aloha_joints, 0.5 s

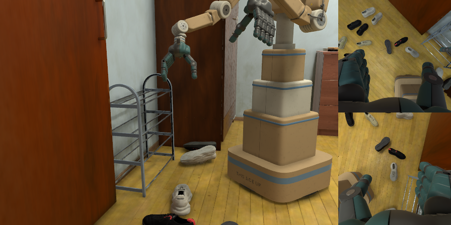R joints 44 4 34 29 -59 34, 673 -106 738, 24 34 -91, 82 -57 0, 135, tips 0 -82 181, 43 80 184, 14 80 184, -14 80 184, -43 80 184. L joints 12 6 116 4 -102 96, 525 243 920, 42 0 -91, 0 -100 0, 156, tips 0 97 180, 43 -93 183, 14 -93 183, -14 -93 183, -43 -93 183. Torso joints 588. Camera 1498 1263 894, -47 -85 -22, -87 49 -2
[0.211, 0.097, 2.021, 0.074, -1.773, 1.669, 1.00, 0.000, 0.097, 0.180, 0.043, -0.093, 0.183, 0.014, -0.093, 0.183, -0.014, -0.093, 0.183, -0.043, -0.093, 0.183, 0.767, 0.073, 0.588, 0.504, -1.038, 0.586, 0.87, 0.000, -0.082, 0.181, 0.043, 0.080, 0.184, 0.014, 0.080, 0.184, -0.014, 0.080, 0.184, -0.043, 0.080, 0.184, 0.588]

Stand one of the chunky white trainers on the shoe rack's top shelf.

[0.216, 0.098, 2.023, 0.076, -1.777, 1.671, 1.00, 0.000, 0.097, 0.180, 0.043, -0.093, 0.183, 0.014, -0.093, 0.183, -0.014, -0.093, 0.183, -0.043, -0.093, 0.183, 0.764, 0.074, 0.603, 0.503, -1.048, 0.590, 0.87, 0.000, -0.082, 0.180, 0.043, 0.079, 0.184, 0.014, 0.079, 0.184, -0.014, 0.079, 0.184, -0.043, 0.079, 0.184, 0.574]
